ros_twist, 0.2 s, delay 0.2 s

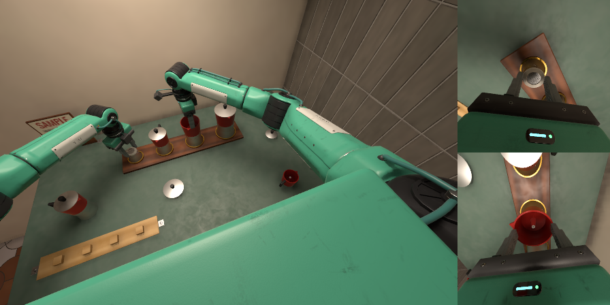R 710 -66 164, 1 0 -100, 100 7 1, 72. L 709 223 76, 0 -1 -100, 76 -65 1, 45. Base. Camera 120 -25 719, 53 -21 -82, -36 -93 0

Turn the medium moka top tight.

right_twist: {linear: {x: 0.001, y: 0.000, z: -0.026}, angular: {x: 0.00, y: 0.00, z: -1.70}}
right_gripper: {position: 0.072}
left_twist: {linear: {x: 0.000, y: 0.000, z: 0.000}, angular: {x: 0.00, y: 0.00, z: 0.00}}
left_gripper: {position: 0.036}
cmd_vel: {linear: {x: 0.000, y: 0.000}, angular: {z: 0.00}}
